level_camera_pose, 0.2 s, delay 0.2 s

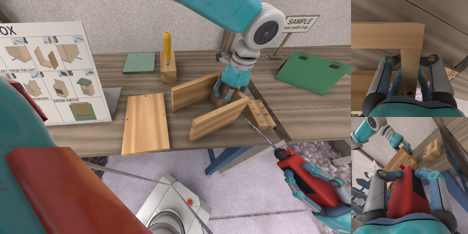R 307 318 60, -44 -3 90, -1 100 3, 34, tips 0 -24 122, 22 0 122, 0 23 122, -25 0 122. L 181 310 305, -1 100 0, 31 0 95, 18, tips 0 17 121, 14 0 122, 0 -14 122, -18 0 122. Base. Head 35 55. Camera 1225, 0 82 57, 100 0 0
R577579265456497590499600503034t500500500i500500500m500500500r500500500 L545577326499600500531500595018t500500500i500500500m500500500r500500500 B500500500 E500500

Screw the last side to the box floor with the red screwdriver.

R576579267456499590500600502019t500539469i454501452m498452450r550501448 L545577326500600500531500595003t500468474i459500454m500543453r545500453
